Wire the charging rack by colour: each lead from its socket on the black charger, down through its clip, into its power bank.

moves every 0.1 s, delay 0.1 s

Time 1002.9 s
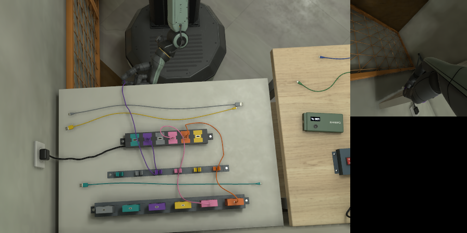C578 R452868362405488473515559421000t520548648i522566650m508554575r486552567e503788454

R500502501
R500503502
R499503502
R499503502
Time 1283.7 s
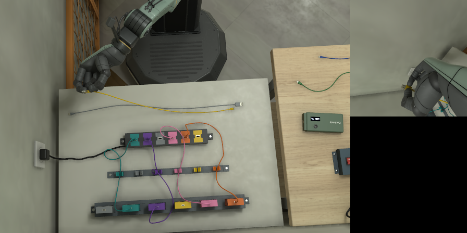C578 R439769324497476403410544492002t523540628i525569631m508554576r486552568e507820442

R514454502489491523500
R513457502488493523500
R512458503488495522500
R511458504488497520500
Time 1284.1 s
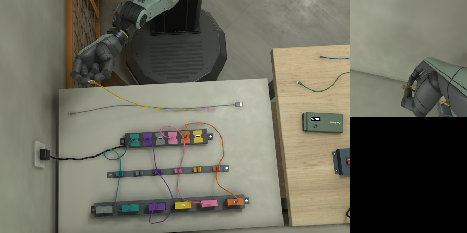C578 R446750325516465408403513479002t523540628i525569631m508554576r486552568e506820440

R511458504488498519500
R513457502489499519500
R513457501490499520500
R513457502490499520500
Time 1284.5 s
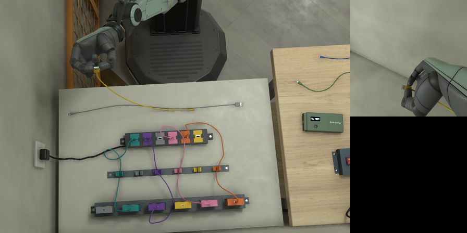C578 R452731327530457415405480477002t523540628i525569631m508554576r486552568e501821433

R513456503491500520500
R512455504492501521500
R507454510491502522500
R502452518489504523500
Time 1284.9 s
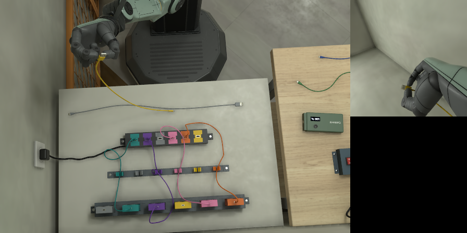C578 R458709330544459420419444484002t523540628i525569631m508554576r486552568e490819420

R494456528489506523500
R486461537489509522500t501508497i501492496
R481472545490511521500t501509496
R478485549492512520500i501491495
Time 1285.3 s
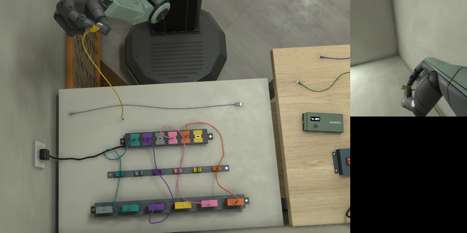C578 R454693343548462421439421501002t523540629i525569631m508554576r486552568e475814414

R477499549494514518500
R478512547496515517500
R483525539500515515500
R488536528503514513500
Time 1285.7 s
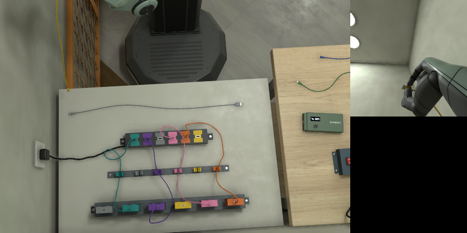C578 R444695364539469413465408517002t523540629i524569631m508554576r486552568e472815424

R494545516505513510500
R500551505508512507500
R504554498509512506500
R505554497510511506500
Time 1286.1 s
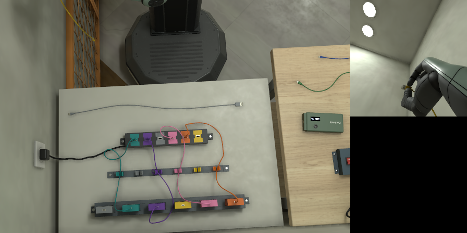C578 R442719369521484404484402513002t523540629i524569631m508554576r486552568e489820433

R508552496510509507500
R515548493509506510500
R525545489509501514500
R534540486509496517500
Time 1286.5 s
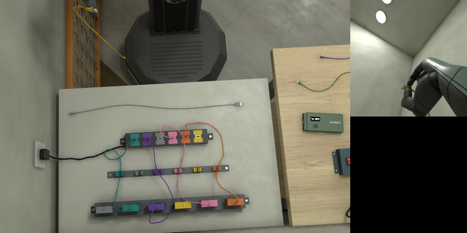C578 R447739367512497401497400503002t523540629i524569631m508554576r486552568e506821436

R540538484509492520500
R543537483508489522500
R542536482507488522500
R541537481507488522500
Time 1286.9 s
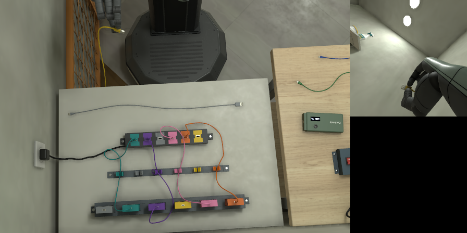C578 R465756360522513403527404493002t523540629i524569631m508554576r486552568e510820438

R540539478506488522500
R539539476504489522500
R537539474503490522500
R535540472502491522500
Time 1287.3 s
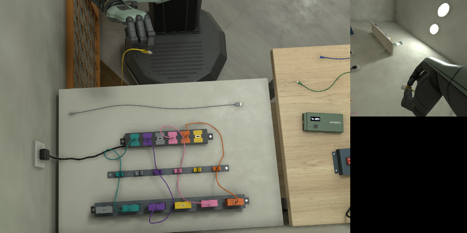C578 R483774350529528409558419494002t523540629i524569631m508554576r486552568e510820440

R534540471501492521500
R533540470500493520500
R533541469499494519500
R532541467498496519500
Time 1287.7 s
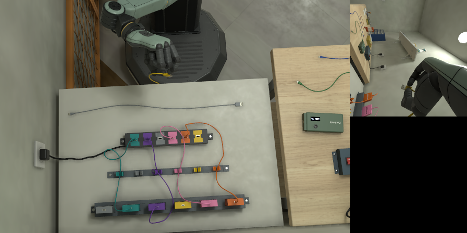C578 R500795335529538412583444503002t523540629i524569631m508554576r486552568e508820441

R524532474498498515500
R511514488
R502502498500500502500
R499499500t500508497i502492496
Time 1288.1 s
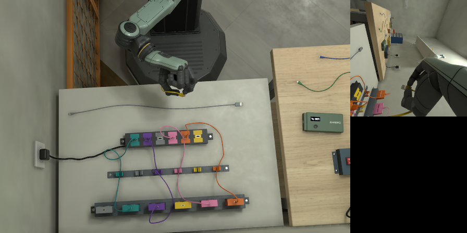C578 R506804329525540412590456505002t523540629i524569631m508554576r486552568e507820442

Rt500505498i501494497
Ri501495498
Rm500500501
R500499499
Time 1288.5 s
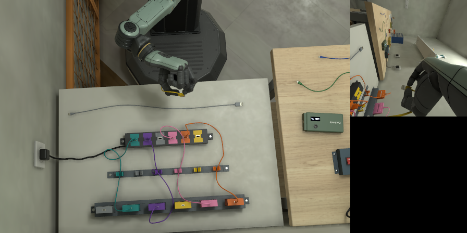C578 R506804329525540412590456505002t523540629i524569631m508554576r486552568e507820442

hold
hold
hold
hold
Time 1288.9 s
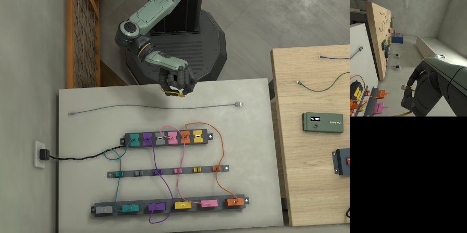C578 R506804328525540412590456505002t523540629i524569631m508554576r486552568e507820441

R512518484498500508500
R524536469496501516500
R528542463495501519500i501494497
R526542463494501519500t500506498
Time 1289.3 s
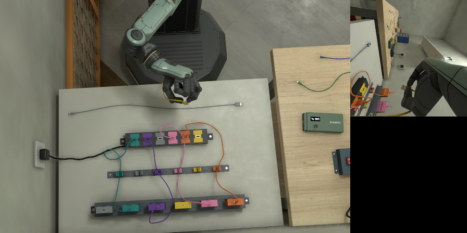C578 R512814319518540410595471506002t523540629i524569631m508554576r486552568e505820441

R523541466494501517500t500507497i501493496
R519538470495500515500t500508497i501492496
R513534478497500510500t501509496i502491495m500500499
R507528485498500505500t501510496i502490495
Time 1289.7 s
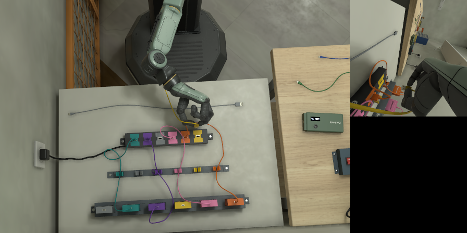C578 R521831305508536407600495507002t522540629i524568631m508554576r486552568e503821436

R503520491
R501513495500500501500
Rt501509496i502491495
Rt501506497i501493496
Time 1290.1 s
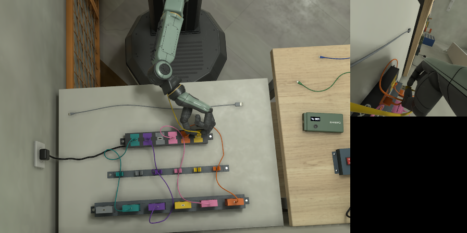C578 R522839301506535407600498506001t522541629i525569632m508554576r486552568e503821435

R500501499i501494497
Rt501507497i501493496
Rt501508497i502492496
Rt501509496i502491495
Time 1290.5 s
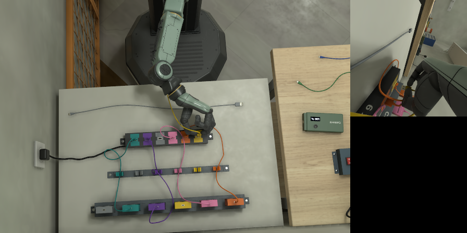C578 R522839301506536407600498506001t522541629i525569632m508554576r486552568e503821435

Rt501508496
Rt500506497i500493496
Rt500505498i500494497
Rm500500501
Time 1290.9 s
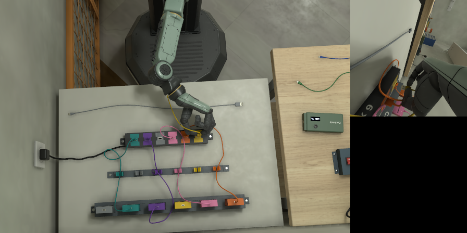C578 R522839301506536407600498506001t522541629i524569632m508554576r486552568e503821435

hold
hold
hold
hold
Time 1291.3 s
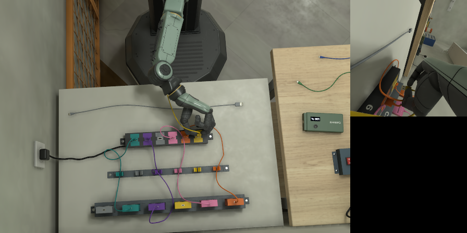C578 R522839301506536407600498506001t522541629i524569632m508554576r486552568e503821435

hold
hold
hold
hold
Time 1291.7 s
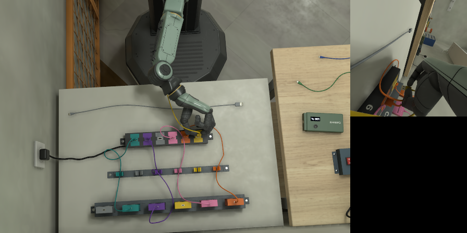C578 R522839301506536407600498506001t522541629i524569632m508554576r486552568e503821435

hold
hold
hold
hold
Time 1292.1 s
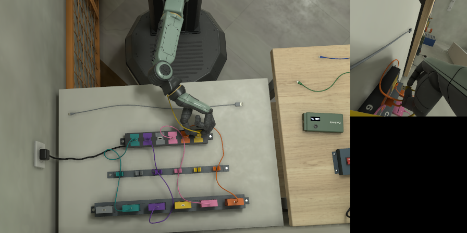C578 R522839301506536407600498506001t522541629i524569632m508554576r486552568e503821435

hold
hold
hold
hold
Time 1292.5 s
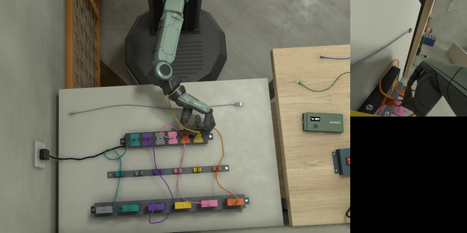C578 R522839301506536407600498506001t522541629i524569632m508554576r486552568e503821435

hold
hold
hold
hold
